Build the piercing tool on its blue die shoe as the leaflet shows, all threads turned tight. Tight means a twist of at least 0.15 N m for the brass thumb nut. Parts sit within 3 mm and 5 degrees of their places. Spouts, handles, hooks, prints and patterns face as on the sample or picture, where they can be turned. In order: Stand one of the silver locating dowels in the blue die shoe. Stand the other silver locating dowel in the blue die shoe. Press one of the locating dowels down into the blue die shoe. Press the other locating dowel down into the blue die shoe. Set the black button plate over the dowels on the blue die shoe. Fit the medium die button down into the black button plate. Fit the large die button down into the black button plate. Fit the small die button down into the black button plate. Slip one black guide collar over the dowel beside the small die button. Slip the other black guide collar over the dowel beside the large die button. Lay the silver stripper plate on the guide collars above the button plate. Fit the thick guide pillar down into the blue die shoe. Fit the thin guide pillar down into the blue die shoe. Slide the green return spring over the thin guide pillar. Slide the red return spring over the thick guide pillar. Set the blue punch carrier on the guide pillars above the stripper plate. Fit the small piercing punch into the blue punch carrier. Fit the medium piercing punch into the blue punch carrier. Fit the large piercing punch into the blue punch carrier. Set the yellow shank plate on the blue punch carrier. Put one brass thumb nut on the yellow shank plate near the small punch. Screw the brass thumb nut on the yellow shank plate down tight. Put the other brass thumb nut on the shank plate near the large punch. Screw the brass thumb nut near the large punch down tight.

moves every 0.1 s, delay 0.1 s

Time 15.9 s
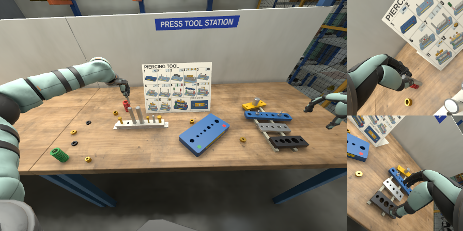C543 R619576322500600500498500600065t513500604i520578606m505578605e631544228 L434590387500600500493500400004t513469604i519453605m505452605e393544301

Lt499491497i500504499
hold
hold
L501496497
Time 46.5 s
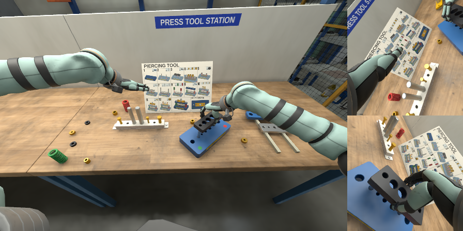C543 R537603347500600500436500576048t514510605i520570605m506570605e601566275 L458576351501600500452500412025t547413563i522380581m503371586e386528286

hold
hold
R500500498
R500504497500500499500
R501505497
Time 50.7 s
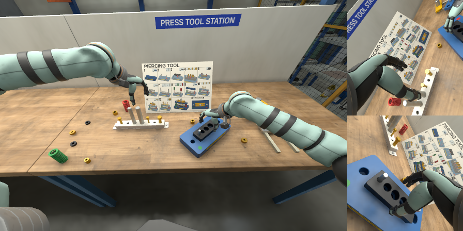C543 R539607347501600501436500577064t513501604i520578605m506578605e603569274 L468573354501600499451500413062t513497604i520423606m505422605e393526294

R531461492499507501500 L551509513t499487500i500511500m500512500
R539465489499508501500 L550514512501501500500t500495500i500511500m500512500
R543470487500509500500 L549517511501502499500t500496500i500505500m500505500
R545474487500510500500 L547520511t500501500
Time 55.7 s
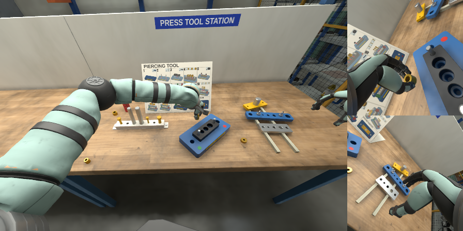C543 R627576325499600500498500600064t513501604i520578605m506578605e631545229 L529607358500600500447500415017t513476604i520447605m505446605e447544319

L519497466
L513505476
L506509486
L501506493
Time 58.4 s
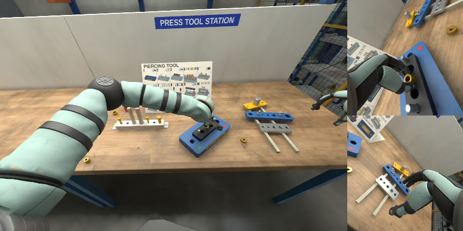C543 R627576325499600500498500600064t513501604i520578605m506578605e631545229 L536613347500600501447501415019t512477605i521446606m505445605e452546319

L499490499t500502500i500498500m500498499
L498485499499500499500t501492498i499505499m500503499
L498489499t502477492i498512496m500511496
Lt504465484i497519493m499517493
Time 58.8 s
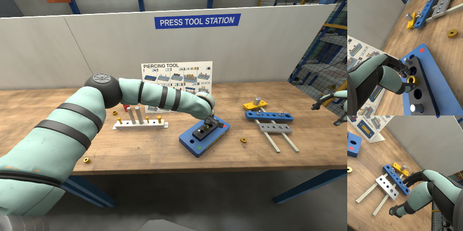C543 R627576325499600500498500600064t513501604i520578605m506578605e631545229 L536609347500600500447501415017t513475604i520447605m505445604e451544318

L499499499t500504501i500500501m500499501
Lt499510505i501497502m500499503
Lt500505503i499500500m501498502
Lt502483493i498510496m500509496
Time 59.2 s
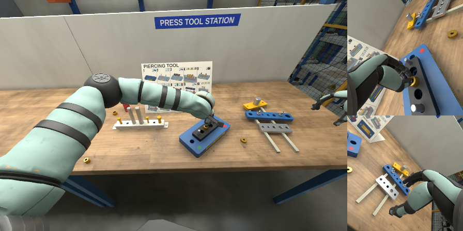C543 R627576325499600500498500600064t513501604i520578605m506578605e631545229 L536609347500600500447500415005t513469603i520452605m505451604e451544318

Lt500502501i500499501m500499501
L498500499t501493497i500503499m500503499
L498505499t500508504i501497502m500497503
L499509499t500500501i501500500m500500501
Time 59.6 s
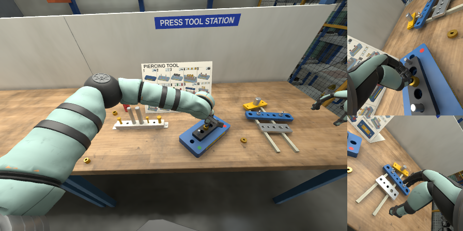C543 R627576325499600500498500600064t513501604i520578605m506578605e631545229 L536610347500600500447500415000t513463601i519454604m505454603e451544318

L499511500t499508503i501497501m500497502
L499515499
L499518499t500507502i501496502
L498519500t500508502
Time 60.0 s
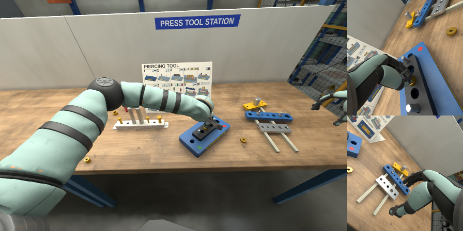C543 R628576325499600500498500600064t513501604i520578605m506578605e631545230 L536614348501600501447501415000t513465603i520454604m505453604e452548320

L498516500t500509502i501496501
L498511499t500509502i501495501
L498504499i501494502
L498496499t500510503i501494502m501498502
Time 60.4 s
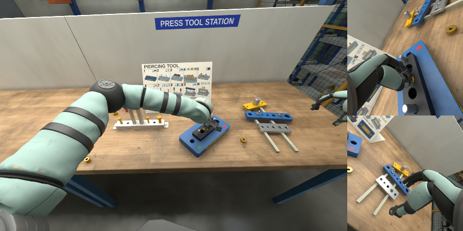C543 R628576325499600500498500600064t513501604i520578605m506578605e631545231 L536615348501600501447501415001t513467603i520454604m505452604e452548320

L498490499i501494502e500490499
L499486499t500504502i500497501
L499489498t500497499i500502499m500501499
Lt500495499
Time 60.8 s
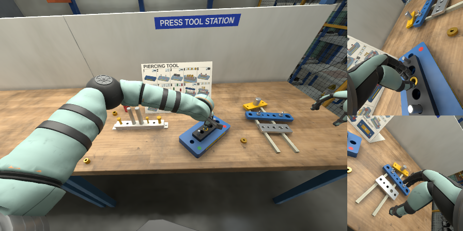C543 R627576325499600500498500600064t513501604i520578605m506578605e631545229 L536611347500600500447500415013t513475606i520448606m506450606e452545318

hold
Lt500497499
hold
hold
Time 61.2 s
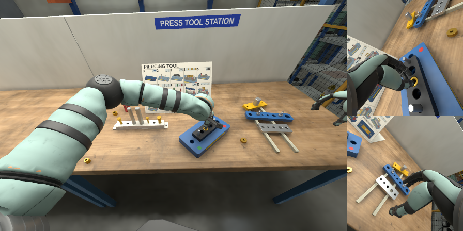C543 R628576325499600500498500600064t513501604i520578605m506578605e631545229 L536611347500600500447500415007t513471605i520451605m506451605e452545319

L495488500t500506500i500495500m500494500
L489477502500499500500t500512500i500489500m500488500
L478473505500497500500t500515500i499485500m500485500
L465473510500495500500
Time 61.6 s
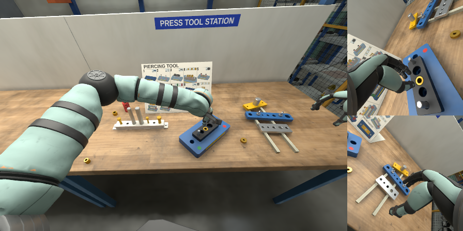C543 R627576325499600500498500600064t513501604i520578605m506578605e631545229 L533605348500600500448500415020t513477604i521444605m506444605e449542318

L456475514500493500500
L452479516499493500500t500503500i500498500
L451483516499493500500
L450485516500492501500
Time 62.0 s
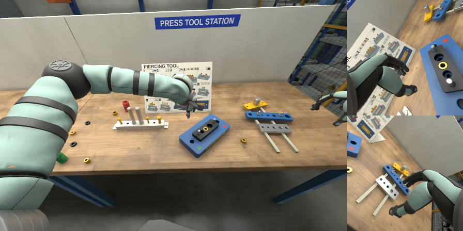C543 R628576325499600500498500600064t513501604i520578605m506578605e631545229 L514595355501600500457500410037t513485604i520436605m506436605e434535317

L450487516500492501500
Re500501502 L450489516500493500500e468493488
L449490516500492500500
L449492516500492501500
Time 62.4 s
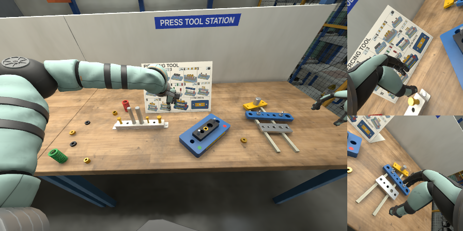C543 R627576324499600500498500600064t513501604i520578605m506578605e631544229 L489589363501600500469500405038t513486604i520436605m506436605e414530310

L449493517500493501500
L448495516500493500500
L448496516500492500500
L449498517500492501500
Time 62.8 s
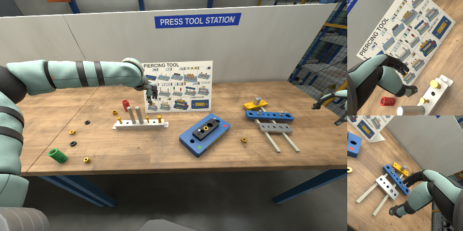C543 R628576324499600500498500600064t513501604i520578605m506578605e631544229 L469587370501600500479500402038t513486604i520436605m506436605e404531305

L449500517500492501500
L449501517500492500500
L449503516500492500500e489501491
L449505516500492501500
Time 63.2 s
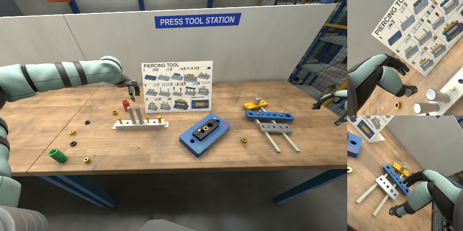C543 R628576325499600500498500600064t513501604i520578605m506578605e631544229 L446588378501600500491500400038t513486604i520436605m506436605e396533299

L450508516501493501500
L451512516501493500500
L452515515500492500500
L454520514500493501500
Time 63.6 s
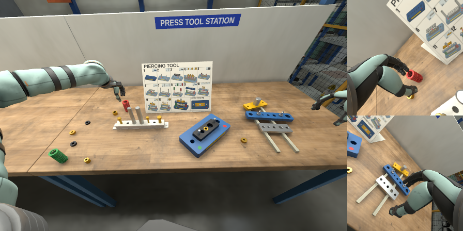C543 R628576325499600500498500600064t513501604i520578605m506578605e631545229 L424594385501600500502500400038t513486604i520436605m506436605e392535296

L458526513501494501500
L462531512501494500500
L472535509501495500500
L481537506
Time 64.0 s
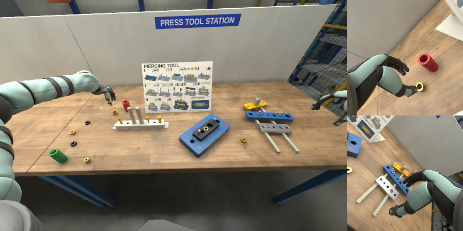C543 R628576325500600500498500600064t513501604i520578605m506578605e631545229 L405609392501600500513500401038t513486604i520436605m506436605e392544299

L491530502500499501500
L497520500500499500500e507510507
L499509499
hold
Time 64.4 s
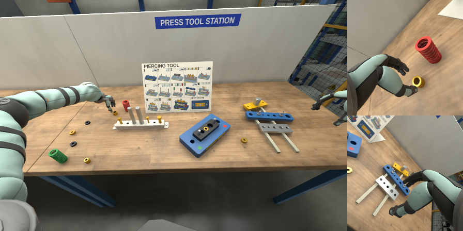C543 R628576325500600500498500600064t513501604i520578605m506578605e631545229 L402619393501600500514499401038t513486604i520436605m506436605e394549301

L501499498
hold
L501499499
L502505500
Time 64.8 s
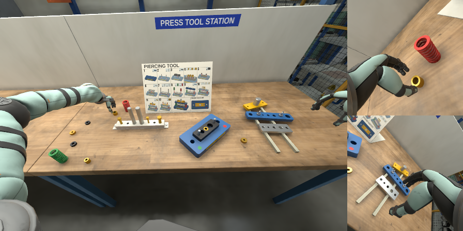C543 R628576325499600500498500600064t513501604i520578605m506578605e631545229 L402619393500600500514500401038t513486604i520436605m506436605e394549301

L503512500501500501500
L502514499
L501512499t500496500i500502500m500503500
L500506499t500494500i500505500m500505500
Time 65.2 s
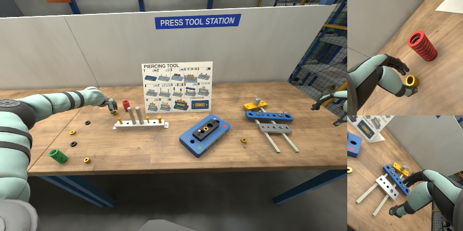C543 R628576325499600500498500600064t513501604i520578605m506578605e631545229 L403625393499600500514501401037t513485604i520436605m506436605e395552302

L500501499
L500499498t500495500i500504500m500505500
Lt500496500i500504500m500505500
Lt500496500i500504500m500505500
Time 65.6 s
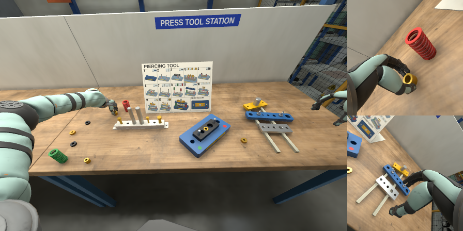C543 R628576325500600500498500600064t513501604i520578605m506578605e631545229 L403626393499600501514501401026t513480605i520441605m506442605e396553302

Lt500501500i500504500m499500500
Li500505500
Lt500498500i500500499m500502500
Lt500492499i500501500m500504499
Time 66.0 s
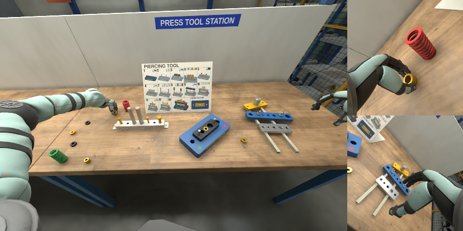C543 R628576325499600500498500600064t513501604i520578605m506578605e631545229 L403626393499600501514501401025t513481605i520445605m505442605e396553302

Lt501489498i500501500m500505499
Lt501492498i500502500
Lt500492498i499503499
Li499504499m500505498
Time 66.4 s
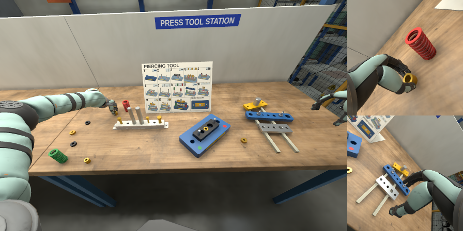C543 R628576325499600500498500600064t513501604i520578605m506578605e631545229 L403626393499600501514501401022t513478605i520444606m505443606e396553302

L501499498
hold
Lt500492498
L500498499
Lt501491498
L500492499
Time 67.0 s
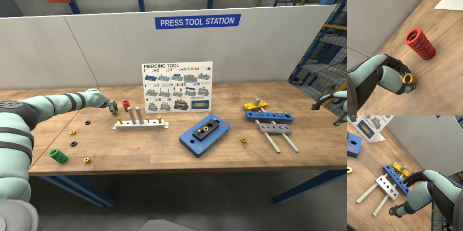C543 R628576325499600500498500600064t513501604i520578605m506578605e631545229 L403626393499600501514501401022t513479604i520444605m505443605e396553302

L501482498
L505470497t500490498
L510460496
L518457493500501500500t500489497i500504498m500506498
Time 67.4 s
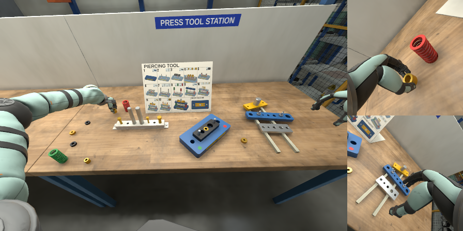C543 R628576325500600500498500600064t513501604i520578605m506578605e631545229 L404619393500600501514501401022t513478604i520444605m505443605e394549301

L528459491500502500500
Re500501504 L535463489500503500500e502480498
L541469487499503500500i499504499e505481499
L544475486499503500500
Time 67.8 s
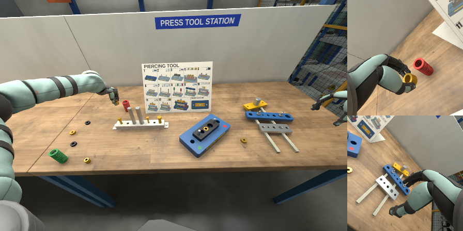C543 R628576325499600500498500600064t513501604i520578605m506578605e631545229 L418600389499600501511501401022t513478604i520444604m506443605e393537298

L546479486500504500500
L548483485500504499500
L549487485499503499500
L549490485499504500500
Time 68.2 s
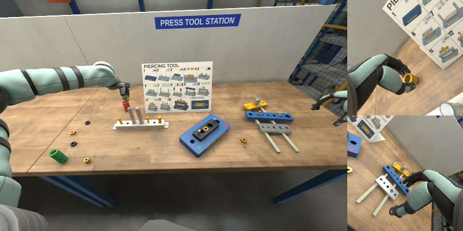C543 R628576325499600500498500600064t513501604i520578605m506578605e631545229 L436593384500600501506501400022t513478604i520444605m506443605e395534299

L549492485500504500500
L549494485500503500500e523493514
L549495484500504499500
L550497484500504499500
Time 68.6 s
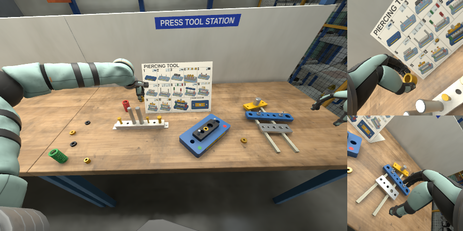C543 R628576325500600500498500600064t513501604i520578605m506578605e631545229 L458590377499600501501501400022t513478604i520444605m506443605e403532304

L549499485500504500500
L549500485500504500500
L549501484499504499500
L549502484500503499500
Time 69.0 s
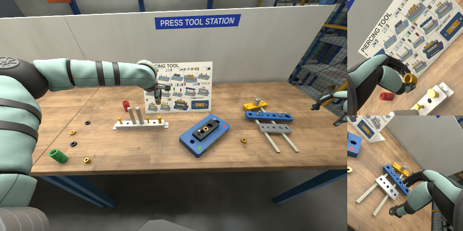C543 R628576325500600500498500600064t513501604i520578605m506578605e631545229 L481590371499600501495501400022t513478604i520444605m506443605e415531311

L548504485500503500500e539498511
L548505485500504500500
L548505485500504499500
L547507485500504499500
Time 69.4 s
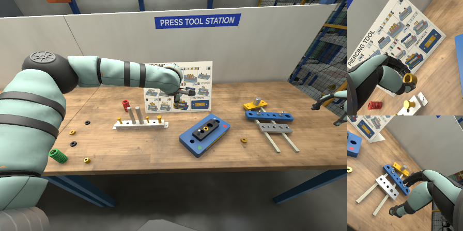C543 R628576325499600500498500600064t513501604i520578605m506578605e631544229 L506592363499600500488500401022t513478604i520444605m506443605e436530316

L547509485500504499500
L547511485501503499500
L546514485501503499500
L543517486500504500500
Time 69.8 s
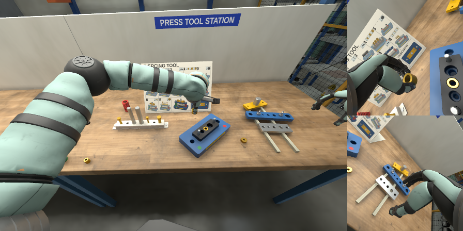C543 R627576325499600500498500600064t513501604i520578605m506578605e631544229 L527598357500600500483500401022t513478604i520444605m506443605e454535317

L537519488500503500500
L525520492501502499500
L511518496
L502512498
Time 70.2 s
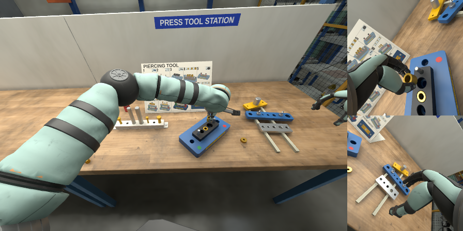C543 R627576325499600500498500600064t513501604i520578605m506578605e630544229 L542607353500600501480500402022t513478604i520444605m506443605e465543315

L498504499
L498500499
hold
hold
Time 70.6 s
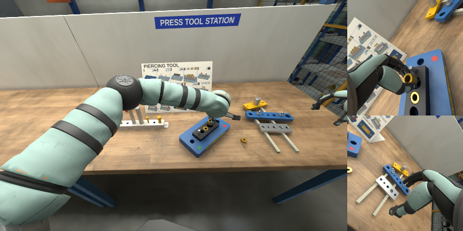C543 R627576325499600500498500600064t513501604i520578605m506578605e631544229 L542609353500600501479501402022t513478604i520444605m506443605e466544315

hold
L499502498500500502500
L498506497500500503500
L499508498501500502500
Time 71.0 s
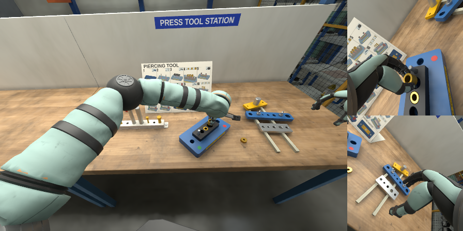C543 R627576325499600500498500600064t513501604i520578605m506578605e631544229 L542610352499600501480500402022t513478604i520444605m506443605e467544315

L499507498
L499503498
hold
L499502499
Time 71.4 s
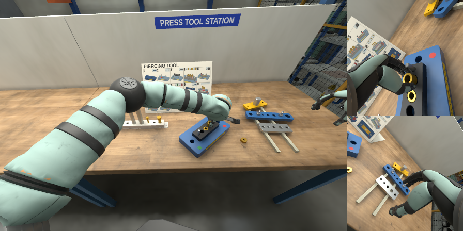C543 R627576325499600500498500600064t513501604i520578605m506578605e631544229 L542613352497600502480501402022t513478604i520444605m505443605e468545315

hold
L499500499
L499495499
L499491499
